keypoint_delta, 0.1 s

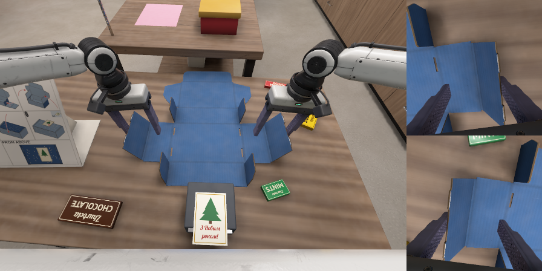R 215 485 352, -12 99 1, -99 -12 2, 86. L -191 486 361, 11 99 0, -99 11 2, 86. Base. Head 0 55. Camera 548, 0 82 57, 100 0 0

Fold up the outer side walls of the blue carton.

R479522500494501500503499499 L521522498503501500503498501 B500500500
